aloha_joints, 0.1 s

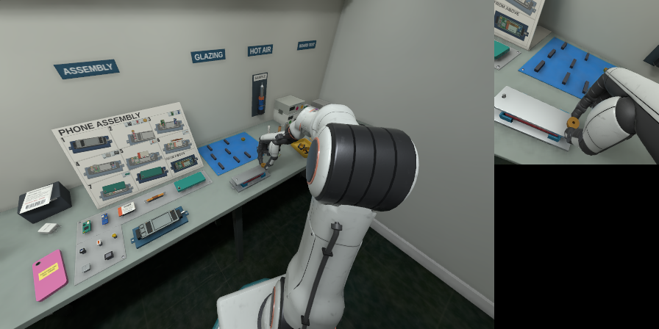R joints 29 9 105 26 63 -80, 592 -123 55, -7 21 -97, 96 27 -1, 8, tips 21 46 176, 22 87 178, 9 64 89, -14 61 80, -32 60 72. Torso joints 329. Camera 22 132 580, 73 -22 -65, -29 -96 0
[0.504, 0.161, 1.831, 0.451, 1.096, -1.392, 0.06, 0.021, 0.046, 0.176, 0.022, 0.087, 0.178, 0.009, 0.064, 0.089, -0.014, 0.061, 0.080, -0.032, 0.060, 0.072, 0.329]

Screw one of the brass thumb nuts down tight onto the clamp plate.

[0.502, 0.152, 1.828, 0.441, 1.100, -1.380, 0.00, 0.022, 0.056, 0.173, 0.023, 0.076, 0.174, 0.009, 0.064, 0.089, -0.014, 0.061, 0.080, -0.031, 0.060, 0.072, 0.329]
